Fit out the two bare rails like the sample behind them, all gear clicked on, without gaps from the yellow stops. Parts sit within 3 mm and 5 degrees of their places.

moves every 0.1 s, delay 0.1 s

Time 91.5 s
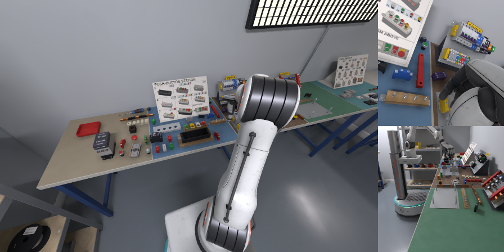C544 R569653431499600500519500598040t521524677i521609678m509562605r486557593l469556584e541541310 E481545

R475500504500511500500
R475500504500511500500
R475500503500511500500
R476500503500510500500
R474500504500511500500
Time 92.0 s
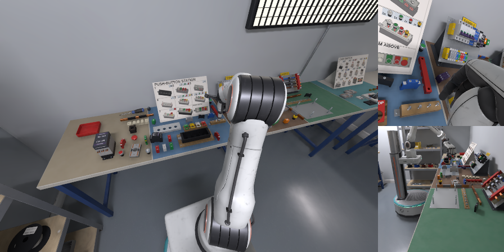C544 R555654434499600501539500592040t521524677i521609678m509562605r486557593l469556584e534540311 E481545

R467501506500515500500
R460501507500518499500
R453501508500521499500
R446501509499523500500
R441501510499525500500
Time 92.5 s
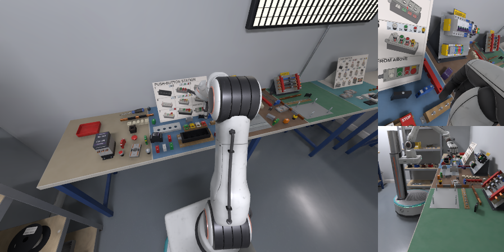C544 R534654438500600501567499574040t521524677i521608678m509562605r486557593l469556584e525542316 E481545

R440502511499526500500
R443503510499525500500
R449503508499522500500
R462502505499516501500
R480501502499508501500
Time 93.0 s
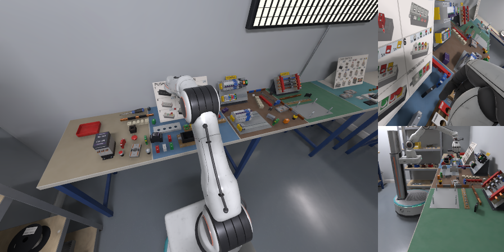C544 R505655444501600501593499537040t521524677i521608678m509562605r486557593l469556584e508557331 E481545

hold
hold
hold
R501500499500500501500
hold
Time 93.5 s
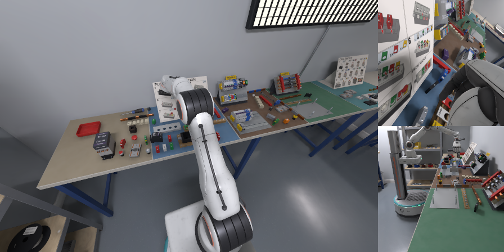C544 R502656444501600500594499534040t521524677i521608678m509562605r486557593l469556584e505561334 E481545

R501509502
R501522505500501500500
R501533505
R501535503
R500530501
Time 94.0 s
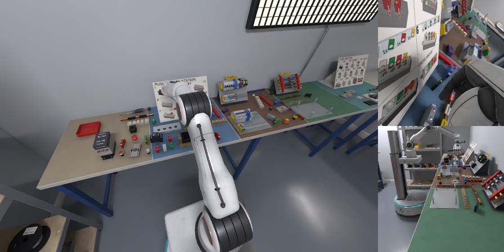C544 R502667446500600500595500533040t521524677i521608678m509562605r486557593l469556584e504566337 E481545

R500523500
R500512499
R501504499
hold
hold
hold
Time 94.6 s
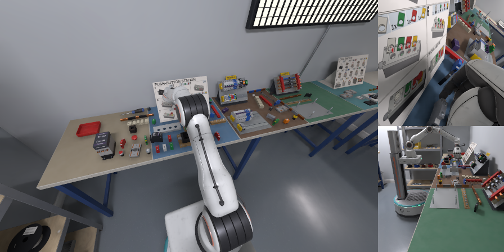C544 R502675446500600500595500533040t521524677i521608678m509562605r486557593l469556584e503570340 E481545

hold
R501499499
R502499499
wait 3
Rt500506500i500496500
hold
Rt500506500i500496500
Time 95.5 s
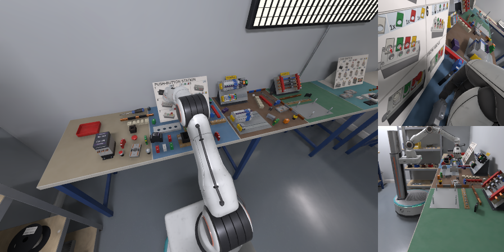C544 R502675446500600500595500533037t521526677i521607678m509562605r486557593l469556584e503570340 E481545

Rt500505500i500496500
Rt500501500i500496500
Rt500503499i500497500
Rt501507498i501494499m500500497r500500497l501500497
Rt501512498i501491499m500499495r500500496l501501496
Ri501491498r500500496
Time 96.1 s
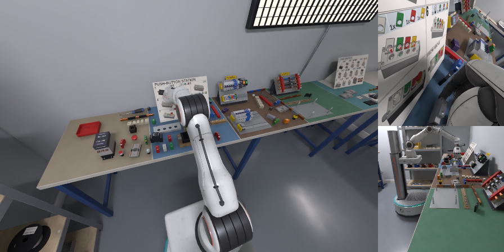C544 R502675446500600500595500533032t521530676i522604678m509562604r486557593l470556584e503570340 E481545

Ri501490498m500500495r500500496l501501496
Rm500500495r499500496
Rr499500496l501501497
R501499499m500500496r500501496l500501497
R501492499m500500496r500501496l500501497
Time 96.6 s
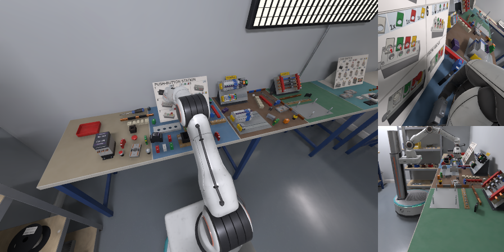C544 R502675446500600500595500533030t521531676i522603678m509562596r486557586l470557578e503570340 E481545

R501475499
R503458498500499500500m500501496r499501497l500501497
R509447497500497500500
R520452495500492500500
R537467493500485500500m500501498r500502498l500501499
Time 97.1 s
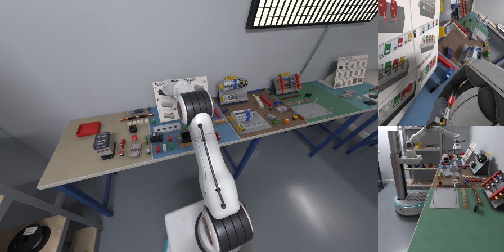C544 R504660446500600501594499535031t521531676i522603678m509563590r486558581l469559573e506562335 E481545

R551482490499479500500
R557493489500477500500
R559497488501476500500
R559500488500476500500
R557499488501477500500
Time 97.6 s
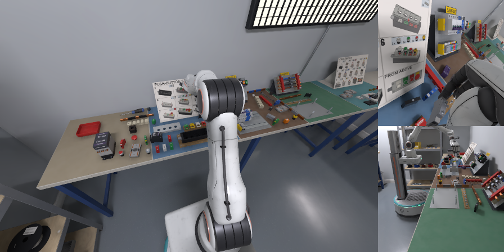C544 R530650441500600500574500567031t521531676i522603678m509564589r486560580l469560572e521545320 E481545

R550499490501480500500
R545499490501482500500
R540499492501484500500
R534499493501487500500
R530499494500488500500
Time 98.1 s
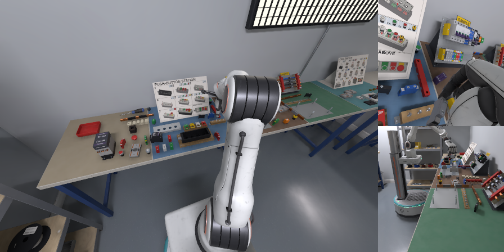C544 R556650436500600500543500590031t521531676i522603678m509564589r486560580l469560572e533540312 E481545

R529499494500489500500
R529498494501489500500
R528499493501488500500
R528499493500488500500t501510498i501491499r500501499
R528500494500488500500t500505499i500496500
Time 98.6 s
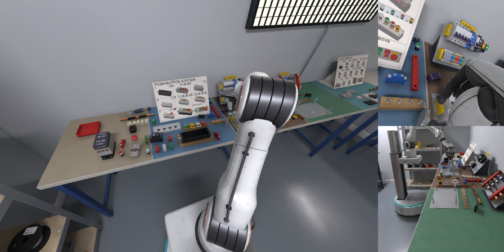C544 R572650433500600500521500598019t522539675i523595676m509564589r486560580l469560572e541541311 E481545

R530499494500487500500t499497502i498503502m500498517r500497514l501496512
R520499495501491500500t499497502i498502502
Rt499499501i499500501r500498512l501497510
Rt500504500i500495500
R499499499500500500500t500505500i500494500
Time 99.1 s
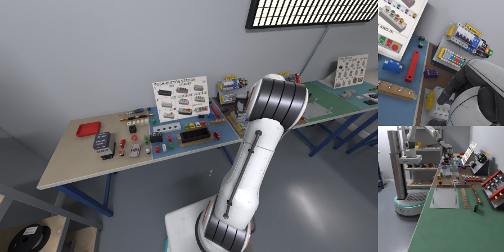C544 R584650431499600501504499600018t521539676i521595678m509561605r486557593l469556584e547543312 E481545

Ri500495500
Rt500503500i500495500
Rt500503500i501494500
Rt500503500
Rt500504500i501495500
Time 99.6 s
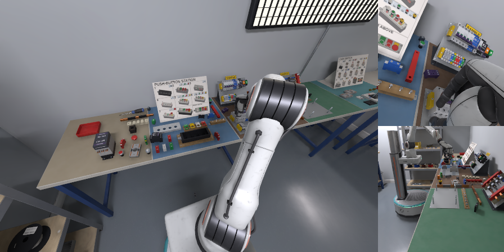C544 R584650431499600501504499600008t522545676i522587678m509561605r486557593l470555584e547543312 E481545

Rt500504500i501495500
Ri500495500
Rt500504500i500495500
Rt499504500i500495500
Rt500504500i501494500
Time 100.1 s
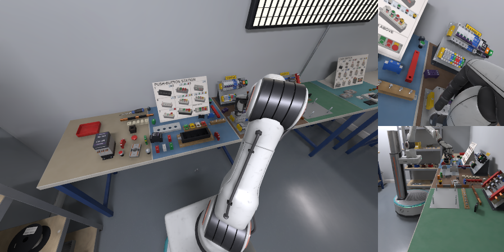C544 R584650431499600501504499600000t522550676i523580678m509562605r486557593l470555584e547543312 E481545

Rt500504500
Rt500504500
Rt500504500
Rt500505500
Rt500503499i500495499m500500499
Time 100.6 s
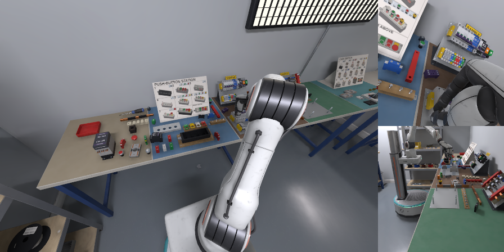C544 R584650431499600501504499600000t521556677i524575679m509562605r486557593l470555584e547543312 E481545

R503498492500503500500t500501499i500496499r500500499l500500499
R513497476500512500500t500487500i499511501
R521496462500520500500t500470501i498531502m500500501r499500500l501500500
R523496457500523500500t500464500i498538501r500500501l501500501
R524496456500523499500t500473499i499532497
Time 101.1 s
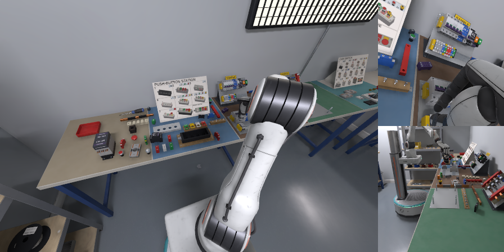C544 R589650422499600501521499598007t521545677i522584681m509562605r486557593l470555584e545539305 E481545

R524496457499522499500
R524497457498523500500
R524497457498523500500
R525497457498523499500
R526496454498524499500
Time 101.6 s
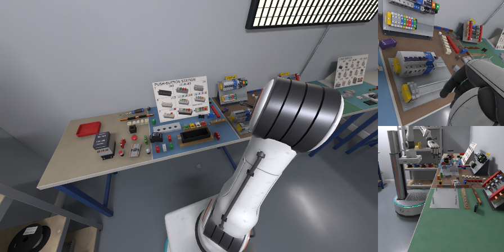C544 R602648399499600502561499580050t521518676i521616678m509562606r486557594l470555585e540534291 E481545

R527496452498526499500
R530496448498528499500
R532496445498529499500
R532496445498530499500
R528496451498527499500
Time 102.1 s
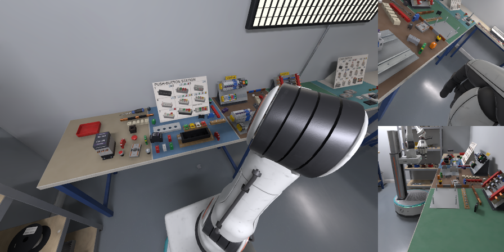C544 R618646372499600502592500540050t521517676i521616678m509562606r486557594l470555585e535531281 E481545

R523497461498521499500
R514498475498514500500
R505499490
R500499498498501499500
hold
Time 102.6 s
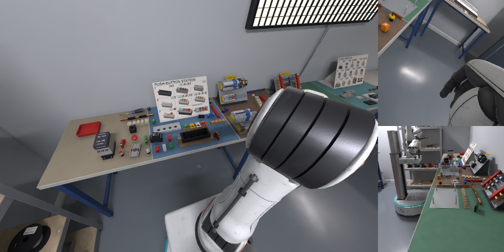C544 R628645355499600502600501508050t521517676i521616678m509562606r486557594l470555585e534531279 E481545

hold
R500500500
hold
hold
R499500500
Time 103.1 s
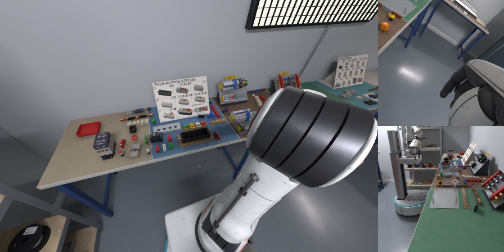C544 R628645355500600500600500509050t521517676i521616678m509562606r486557594l470555585e534531279 E481545

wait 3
R499501499
R499505500e500505500
R499510500e500511500
R500514500e500516500
R500518500e500519500
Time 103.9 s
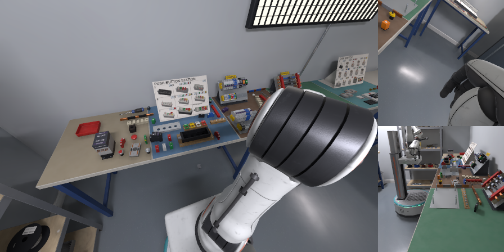C544 R628645355500600500600500509050t521517676i521616678m509562606r486557594l470555585e535531279 E481545

R499522500e501521501
R499525499e502520502
R499524499e501520502
R500520500e500520500
R500518500e500520500
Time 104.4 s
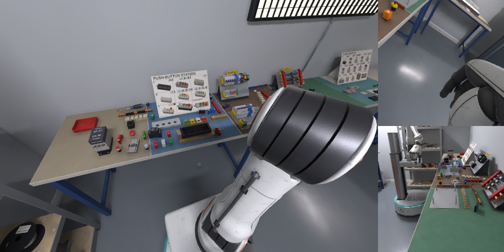C544 R628647355500600500600500508050t521517676i521616678m509562606r486557594l470555585e535531280 E481545

R500518500e499520499
R499519500e499521499
R499519500e500521500
R499519500e500520500
R500520500e500520500
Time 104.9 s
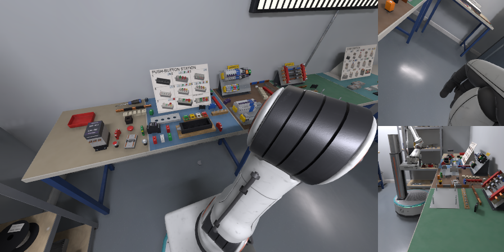C544 R628647355500600500600500509050t521517676i521616678m509562606r486557594l470555585e535531280 E481545

R500519499e500521500
R500519499e500520500
R499518500e500520500
R499520500e500520500
R500520500e500520500
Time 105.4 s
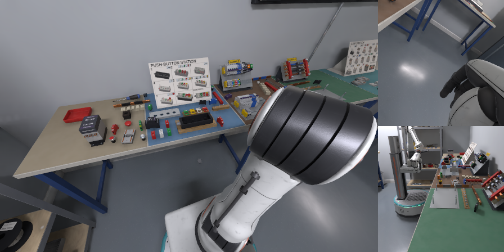C544 R628647355500600500600500509050t521517676i521616678m509562606r486557594l470555585e535531280 E481545

R500520500e500520500
R499519500e500520500
R499518500e500520500
R500519499e500520500
R500520499e500520500
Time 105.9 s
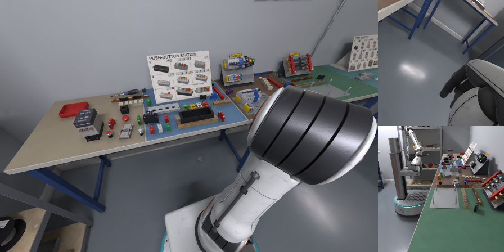C544 R628647355500600500600500509050t521517676i521616678m509562606r486557594l470555585e535531280 E481545

R499519500e500520500
R499519500e500520500
R500516500e499519499
R500513500e498519498
R499509500e498515498
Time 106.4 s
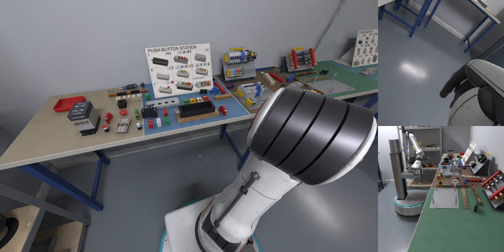C544 R628647355500600500600500509050t521517676i521616678m509562606r486557594l470555585e535531280 E481545

hold
hold
hold
hold
hold
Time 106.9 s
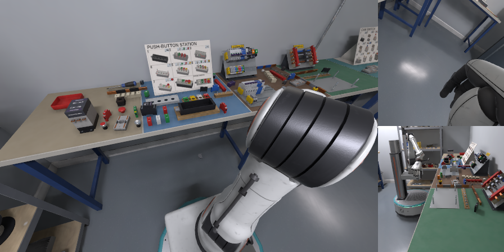C544 R628645355500600500600500509050t521517676i521616678m509562606r486557594l470555585e534531279 E481545

hold
R500502500
R500506500e500506500
R500511499e500512500
R499515499e499517499
R499518500e500519500
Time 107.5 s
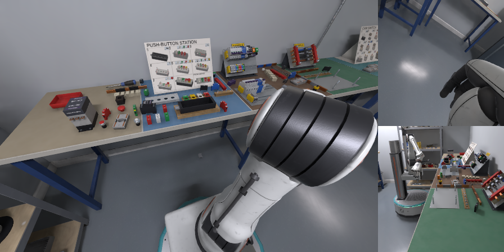C544 R628645355500600500600500509050t521517676i521616678m509562606r486557594l470555585e535530279 E481545

R500523500e501521501
R500526500e502521502
R500523500e501521501
R499521500e500521500
R499520500e500521500
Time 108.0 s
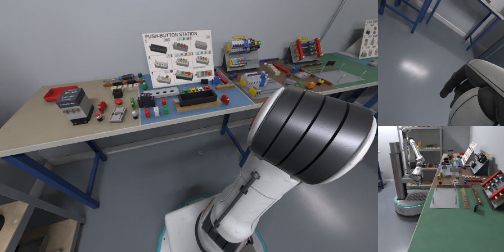C544 R628647355500600500600500509050t521517676i521616678m509562606r486557594l470555585e535530280 E481545

R500520500e500520500
R500518500e500520500
R500519500e500520500
R500519500e500520500
R499519499e500520499
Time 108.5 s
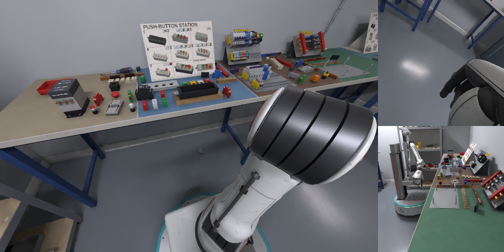C544 R628647355500600500600500509050t521517676i521616678m509562606r486557594l470555585e535530280 E481545

R499519499e500520500
R500519500e500520500
R500520500e500520500
R500519500e500520500
R499519500e500520500
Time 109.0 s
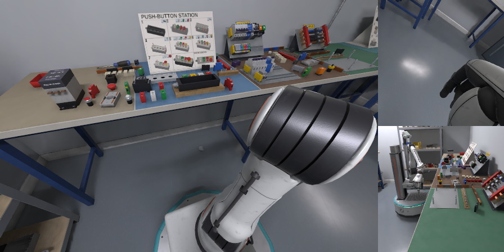C544 R628647355500600500600500509050t521517676i521616678m509562606r486557594l470555585e535530280 E481545

R499519500e500520500
R500519500e500520500
R500519500e500520500
R500520500e500520500
R499520500e500520500
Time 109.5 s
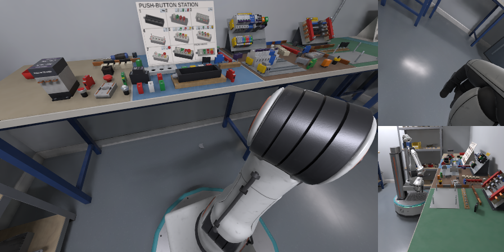C544 R628647355500600500600500509050t521517676i521616678m509562606r486557594l470555585e535530280 E481545

R500518500e500520500
R500518499e499520499
R500516499e499520498
R499513500e498519498
R500507500e499512499
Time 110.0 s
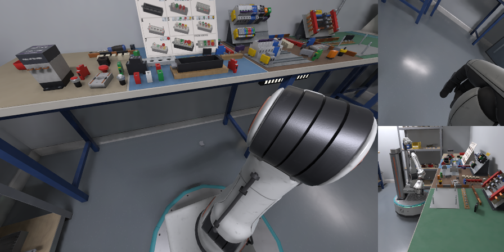C544 R628646355500600500600500509050t521517676i521616678m509562606r486557594l470555585e535530280 E481545

R500503500
hold
hold
hold
hold
R493517504499498500500
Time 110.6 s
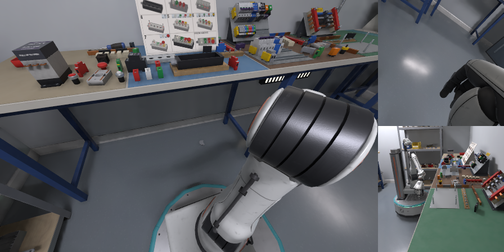C544 R628645355500600500600500509050t521517676i521616678m509562606r486557594l470555585e535531279 E481545

R486535510499496500500
R481548513498495500500
R479552514498495500500
R478555515499495499500
R478555515499494499500
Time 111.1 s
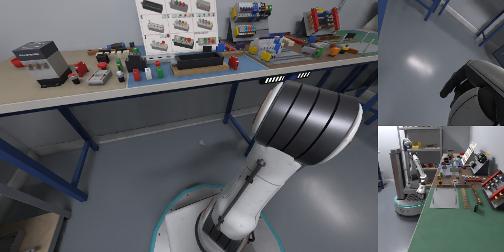C544 R621664360500600497599500515050t521517676i521616678m509562606r486557594l470555585e541533289 E481545

R478554515499494500500
R478554516499494500500
R477553517498493499500
R475553519498492499500
R475550522498492499500
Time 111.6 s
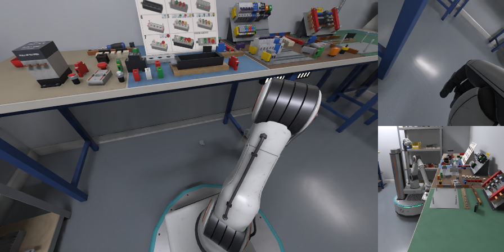C544 R609695368501600493596501527050t521517676i521616678m509562606r486557594l470555585e550543311 E481545

R474548524498491499500
R472547528497489498500
R471544530497488497500
R468541534496486497500
R467537536496484497500
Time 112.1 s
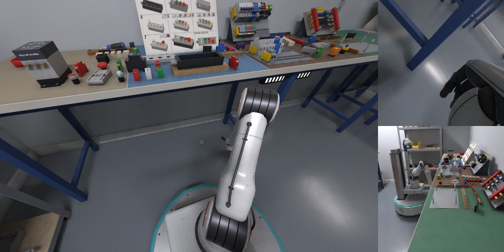C544 R594721381506599486590500544050t521517676i521616678m509562606r486557594l470555585e550561334 E481545

R466532540495483496500
R466527542495482495500
R463523546495480495500
R463519546495480494500
R462515546496479493500
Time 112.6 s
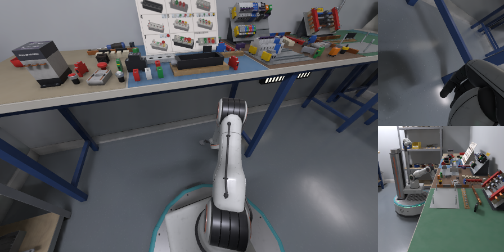C544 R576739403520596479570501571050t521517676i521616678m509562606r486557594l470555585e538580350 E481545

R461513546496478493500
R459512546497477493500
R459510545498477493500
R458508545499475492500
R458506545499475492500
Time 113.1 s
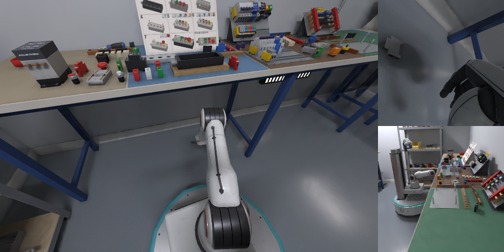C544 R556747428541589483536501593050t521517676i521616678m509562606r486557594l470555585e524596356 E481545

R457505543500474492500
R459502540501475492500
R465500534502479493500
R473499526502483495500
R485499515502490498500
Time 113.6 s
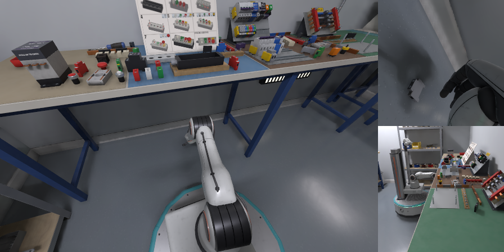C544 R535749451559581504492501600050t521517676i521616678m509562606r486557594l470555585e513609358 E481545

hold
R501498502501499501500
hold
R501500501501500500500t500504500i500497500
R500509505501500497500i500498500
